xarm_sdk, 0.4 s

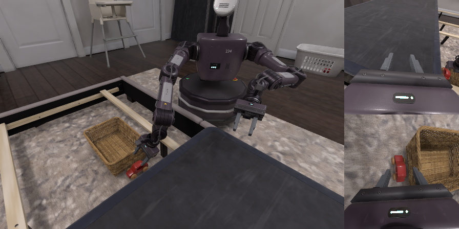R 635 -462 142, 4 -52 -85, -68 -64 36, 62. L 713 -27 408, 80 -41 -44, -45 -89 0, 45. Camera 1211 -286 829, -81 -2 -58, -2 100 1
right.set_servo_cartesian([634.8, -462.1, 142.1, 157.1, -22.0, -37.7])
right.set_gripper_position(477)
left.set_servo_cartesian([712.8, -26.8, 407.7, 179.7, -64.1, -26.7])
left.set_gripper_position(351)

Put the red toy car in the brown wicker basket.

right.set_servo_cartesian([635.8, -461.7, 118.4, 157.1, -22.3, -37.7])
right.set_gripper_position(478)
left.set_servo_cartesian([712.9, -26.5, 407.7, 179.7, -64.1, -26.7])
